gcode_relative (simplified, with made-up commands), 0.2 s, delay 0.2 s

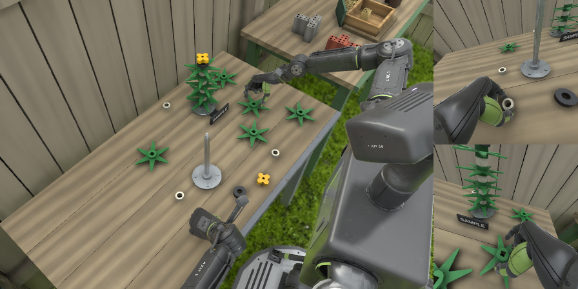R 423 -494 806, 13 39 -91, 94 -34 -1, 38, tips 15 10 124, 15 83 125, 6 43 74, -10 40 66, -21 39 60. L 369 16 777, -4 -40 -92, -100 9 0, 11, tips 15 -29 124, 15 -66 125, 6 -45 63, -10 -43 56, -22 -41 51. Base. Camera 199 407 1730, 23 -56 -80, -91 -41 2

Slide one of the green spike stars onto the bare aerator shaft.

T1 G91 G1 X-1.6 Y-1.3 Z-8.9 A0.0 B0.3 C-0.3 S37.9
T2 G91 G1 X0.0 Y0.0 Z0.0 A0.0 B0.0 C0.0 S0.0
